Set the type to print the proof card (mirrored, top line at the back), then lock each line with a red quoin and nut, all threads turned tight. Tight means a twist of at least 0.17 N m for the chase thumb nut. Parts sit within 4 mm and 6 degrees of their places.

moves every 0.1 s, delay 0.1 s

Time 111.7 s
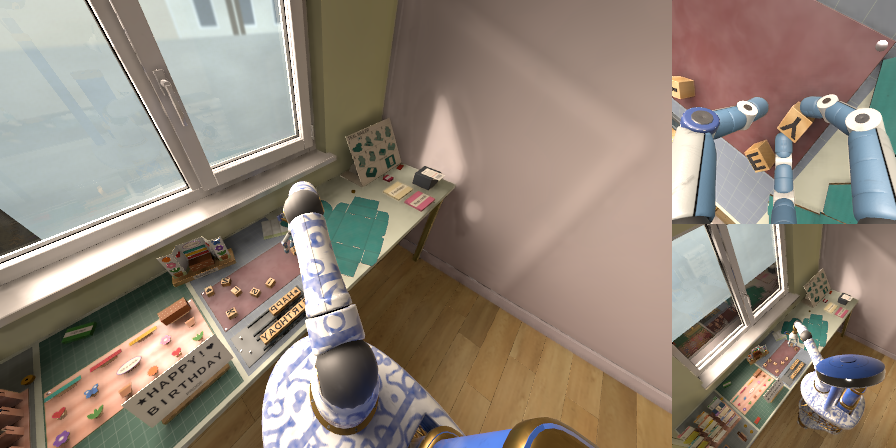C544 R453690403467590472568544559033t500476646i521512646m478512646e479590351 E454544

Rt500513494i477490487m523490488
R500499500t500487506i502505503m498505503
R500495500t500484507i503507503m498506503
R500490500t500483507i502507503m498507503
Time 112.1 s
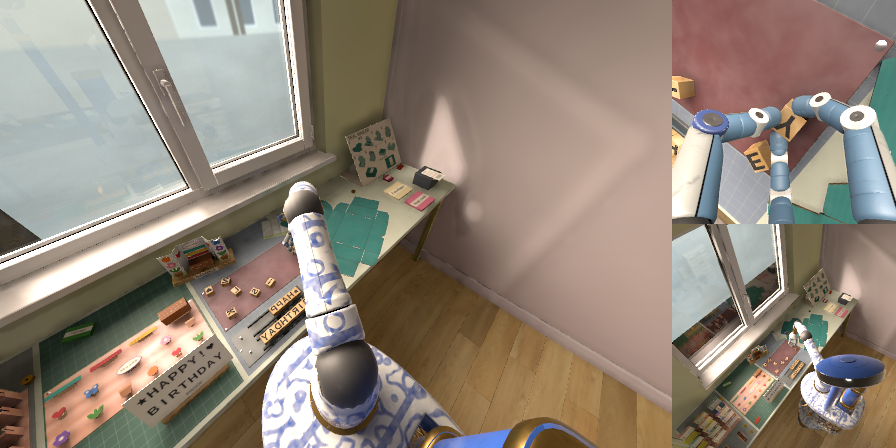C544 R453690403467590471568544559021t500487642i520506645m479506645e479590351 E454544

R500485500t500496501i500507501m501506501
R500482499t500502499i499504500
R500484496500497500500i498500499m502500499
R499487493500491500500i498498499
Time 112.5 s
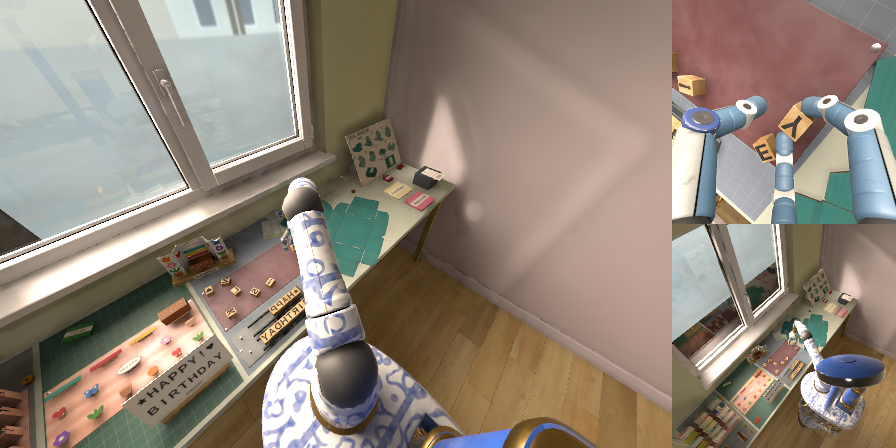C544 R453684403467590472568544559037t500474647i522515648m478514648e479587350 E454544

R497493482500478499500i498497499
R495498471500464499500i497498499m502499499
R494500462499453500500i497498499m502499499
R494500457499447500500
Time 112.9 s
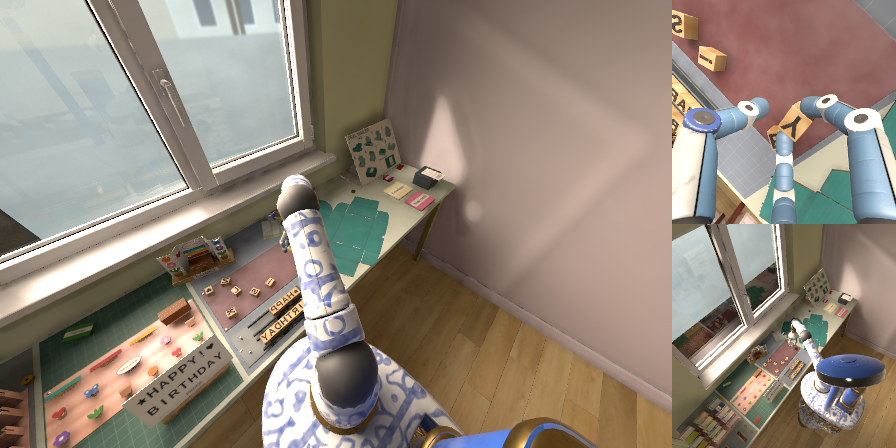C544 R452681395478590463546543578034t500476647i522513647m478513647e476584347 E454544

R493500455500444500500i497498499m502499499
R492499455500442499500m503499499
R493500455500442499500i496499499
R493500455500443499500m503499499
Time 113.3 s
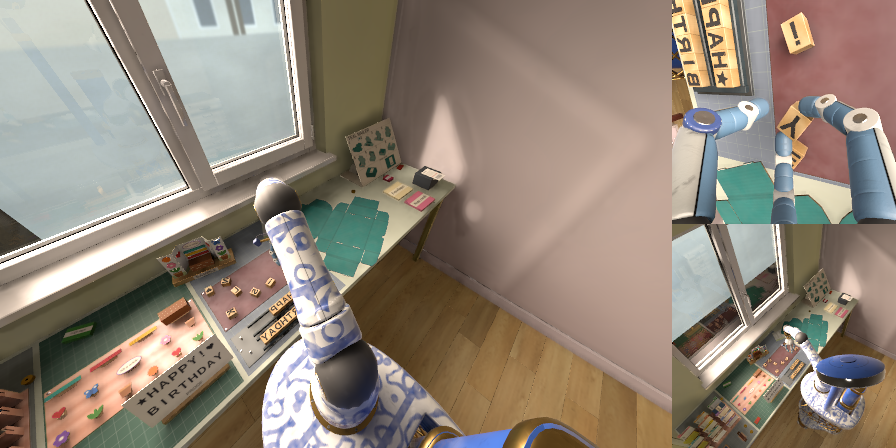C544 R450681377511590459475543587033t500476647i522511647m478512647e466577339 E454544

R493499456500443499500
R492499456500442499500i496500499
R491500456499443499500m504499499
R491500456500443499500
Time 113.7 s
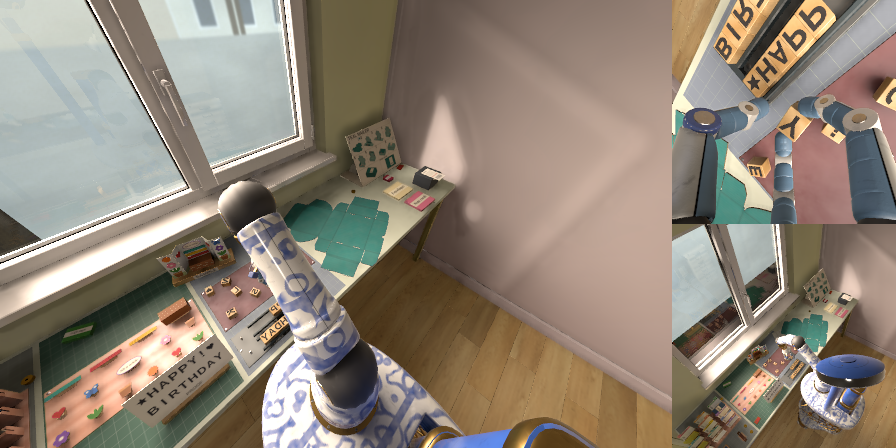C544 R447681358539590482418543539033t500476647i521511647m478512647e458566323 E454544

R491500457500444499500i496500499
R491500458500446500500
R492501465500453500500m505499499
R494502472500463500500
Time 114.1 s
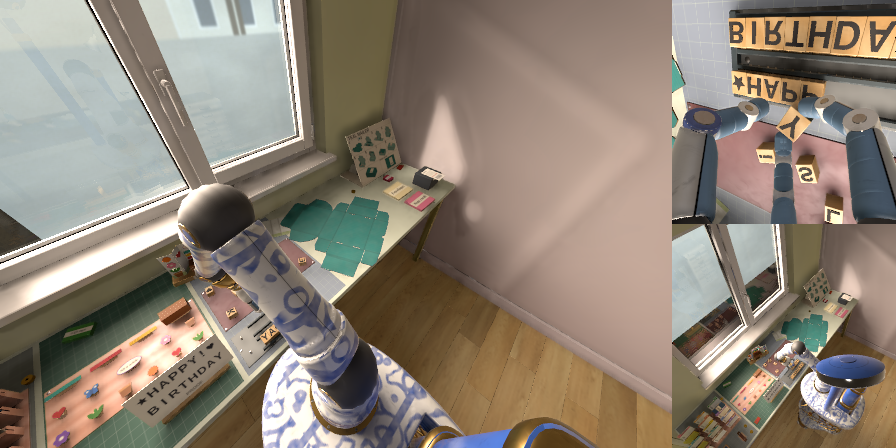C544 R443681341540590518417543465033t500476647i521512647m478512647e456556306 E454544

R496503483500478499500m505500498
R498503492499491500500
R499502498499498500500m505500498
R500500500500500500500i495500498
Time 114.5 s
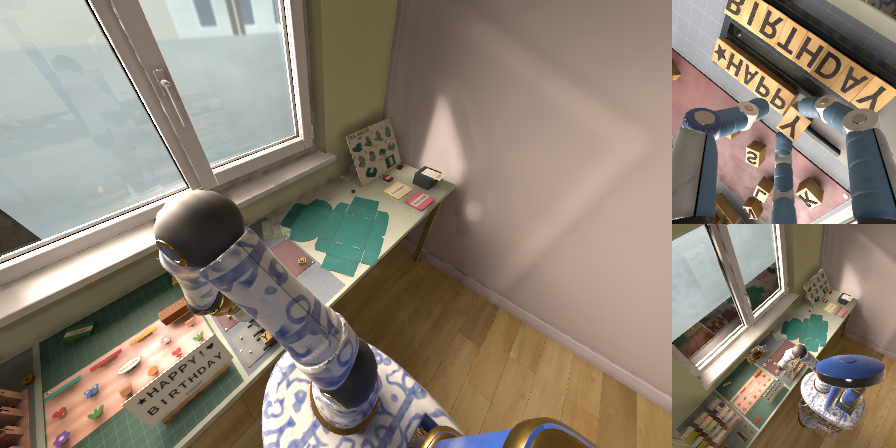C544 R441682333531590531436544437033t500476647i521512647m479512647e456553298 E454544

hold
hold
hold
R500502500m506500499
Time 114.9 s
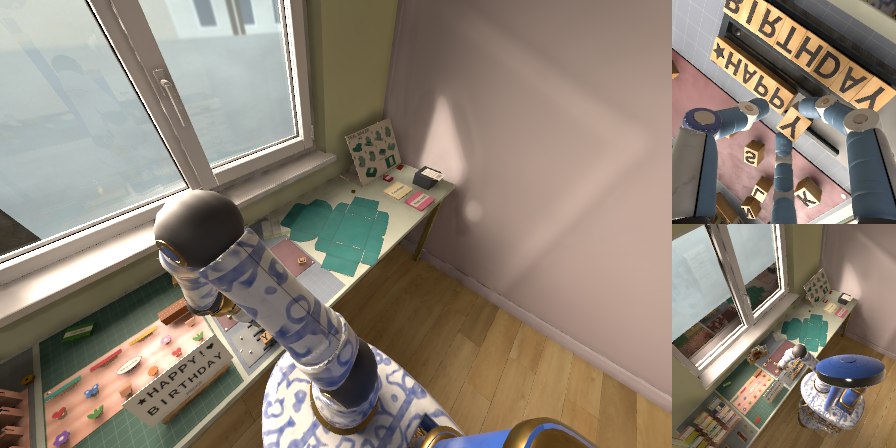C544 R441682333531590531436544436033t500476647i521512646m479512646e456553298 E454544

R500503500
R500505500
R500507501i494500499m506499498
R501508502
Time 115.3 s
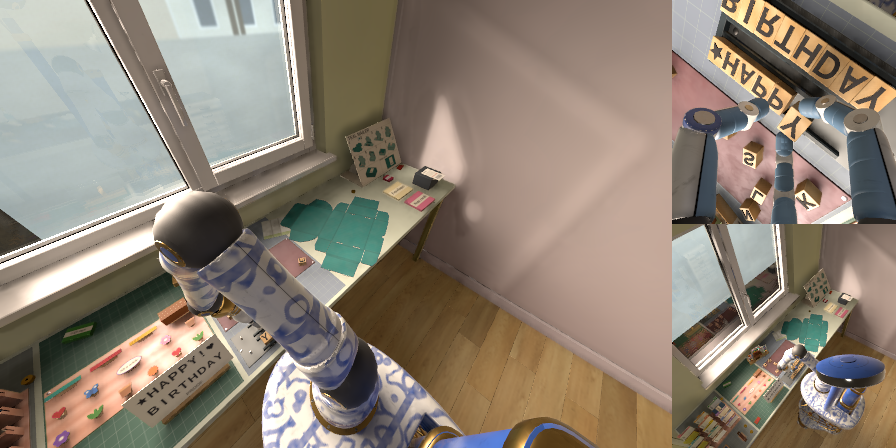C544 R441683333531590531436543437033t500476647i521512646m479513647e455554298 E454544

R503509503
R504509503
R503507504
R503504503i493499498m506498498
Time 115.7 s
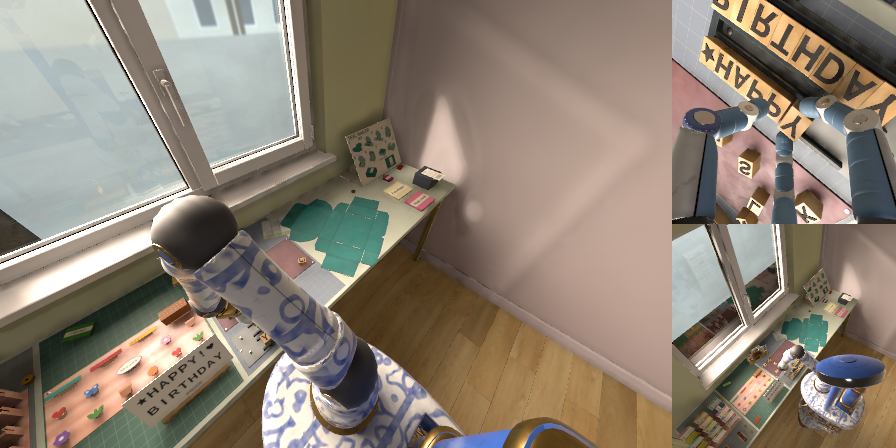C544 R442687334531590531436544437033t500476647i521513647m479512647e452556300 E454544

R502502501t500498500i496500498m503500498
R501501501t500495500i499502498m500501499
Ri500502498m499502499
Ri501502499m499502499
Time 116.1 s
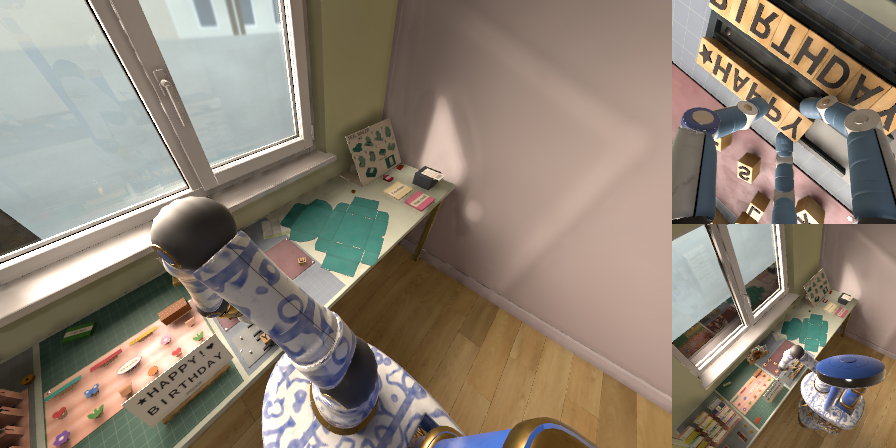C544 R442689335531590531436544436036t500474647i521514646m478513646e451557300 E454544

Rm499501499
Ri501501500m498501500
Ri502500500m498500501
Rm498500501
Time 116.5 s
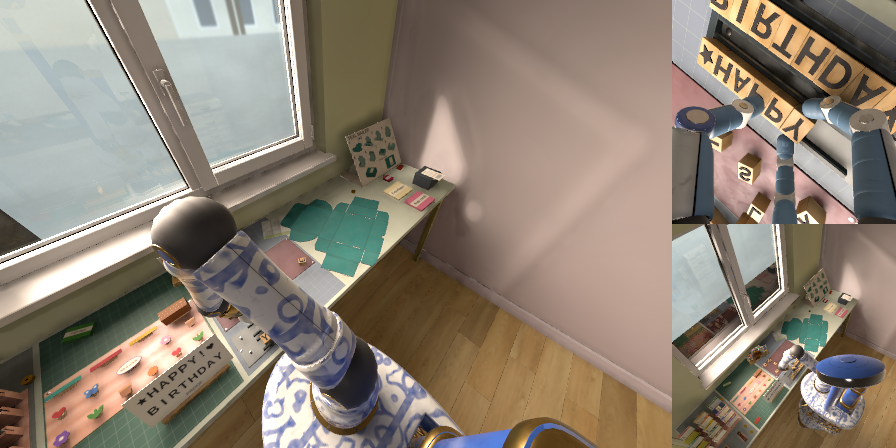C544 R442689335531590531436544437040t500471647i523515645m477515645e451557300 E454544

Ri502500501
hold
hold
R500496500i502500501
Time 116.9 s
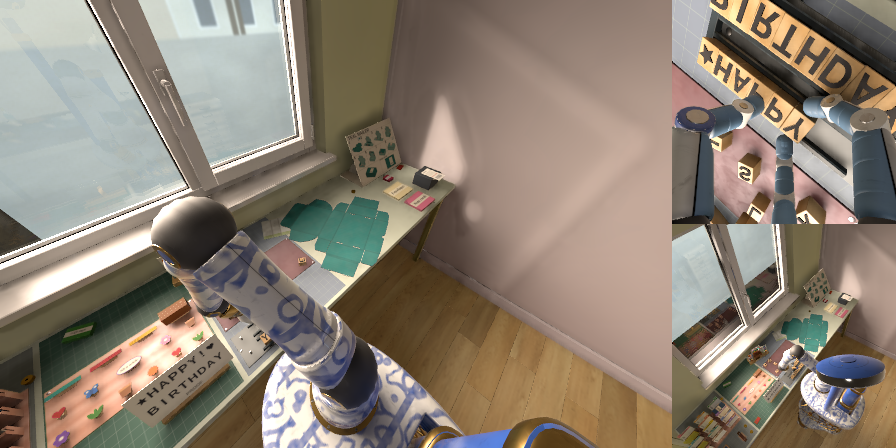C544 R442689335531590531436544437042t500471647i524515646m475515646e451557300 E454544

R500491500
R500486501500502500500
R500485504500505500500
R499489513500515500500
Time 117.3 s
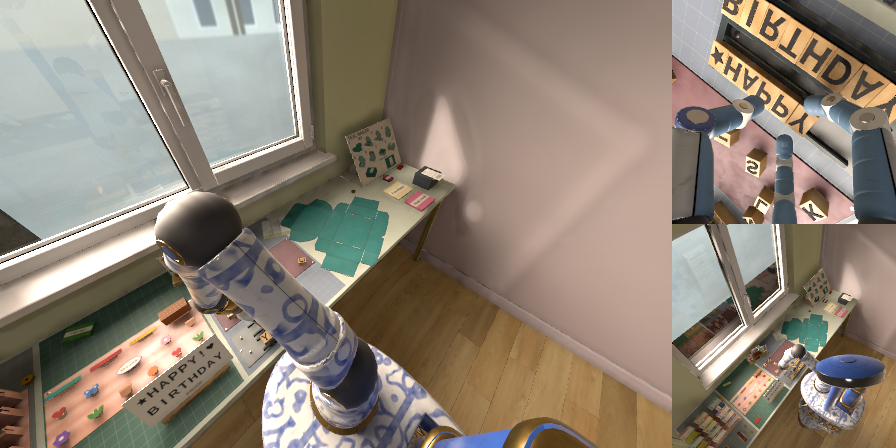C544 R442684335531590530435543438043t500471647i526515647m475515646e454555300 E454544

R497494525500528500500
R494498536500542500500
R493499543500551500500
R493500545500553500500
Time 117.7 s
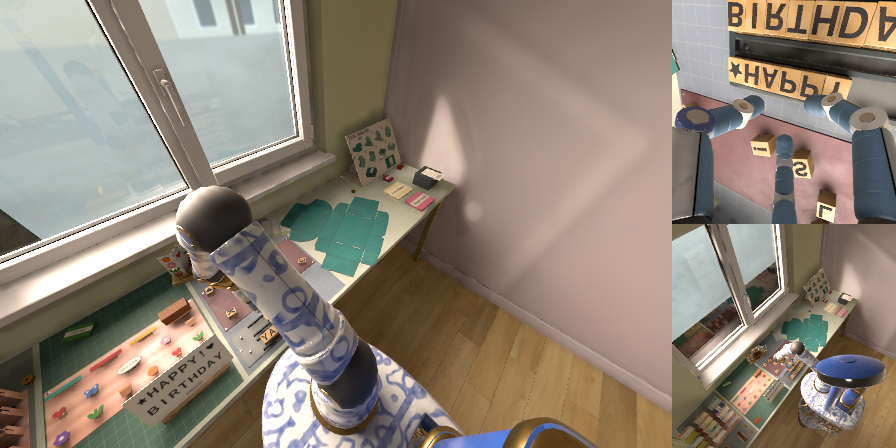C544 R441682347542590512413544476043t500471647i526515647m475515646e454558308 E454544

R494501543500550500500
R495502533500539501500
R496503522500526501500
R498503511500513500500
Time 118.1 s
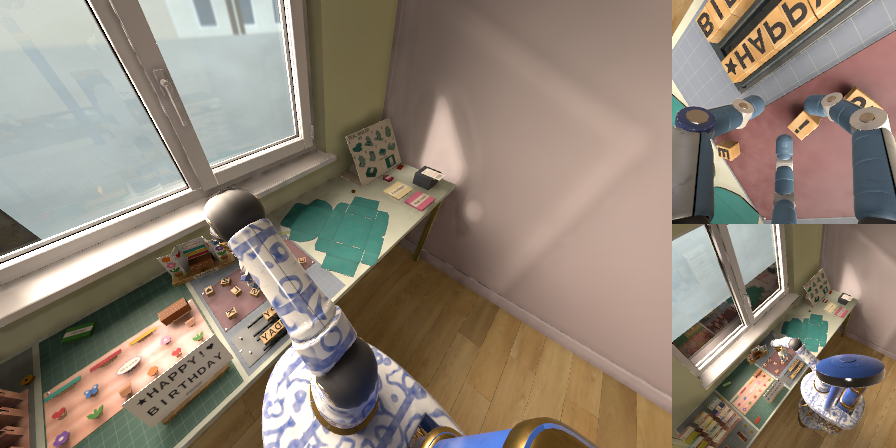C544 R439683362540590483417544535043t500471647i526515647m475515646e453571324 E454544

R499504504
R500502501501500501500
R500501500
hold
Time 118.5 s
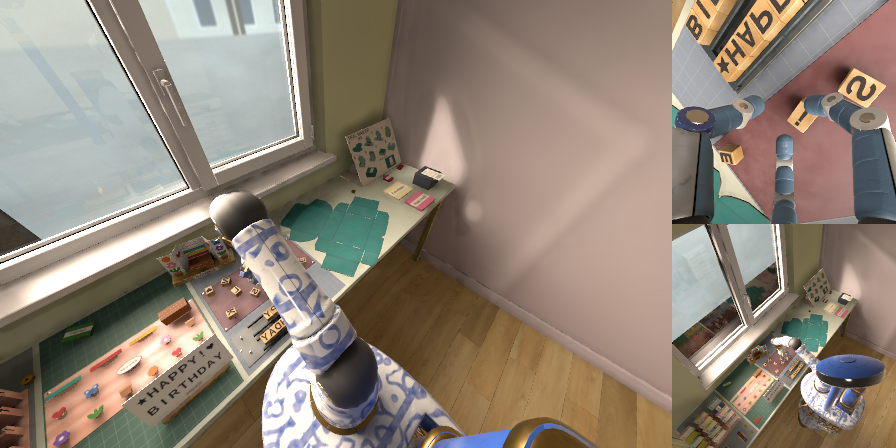C544 R438684364539590481420543541043t500471647i526515647m475515646e453574327 E454544

hold
R500500500
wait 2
R500502500
R500504501
R500507501
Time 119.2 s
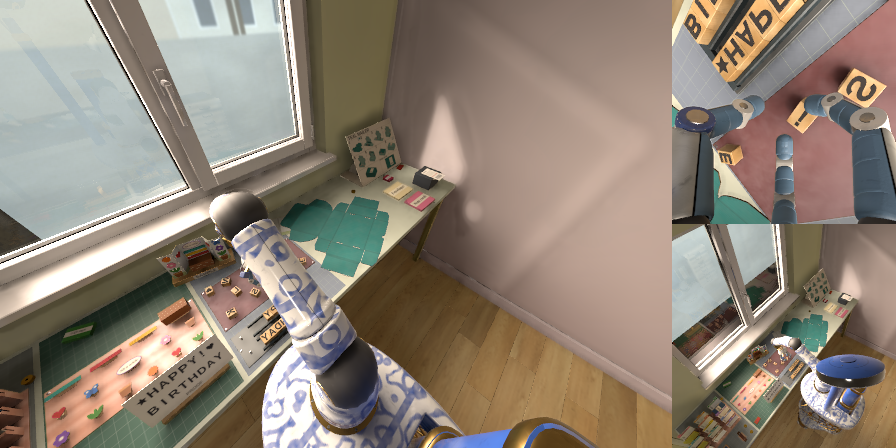C544 R438684364539590481419543540043t500471647i526515647m475515646e453574327 E454544

R500509501
R500509501500501500500
R500508500t500503500i497499500m502498500
R500505500t500505500i495497500m503497500
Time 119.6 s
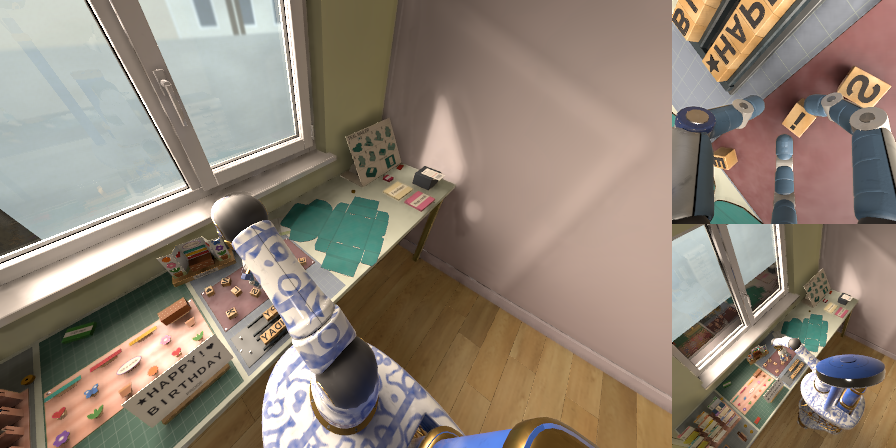C544 R438688364539590481420543541043t500471647i526515647m475515646e452577328 E454544

R500502500t500505500m504497500
Rt500504499i495497498m504498499
Rt500511495i485492493m514492493
Rt500500501i499500500m502500500
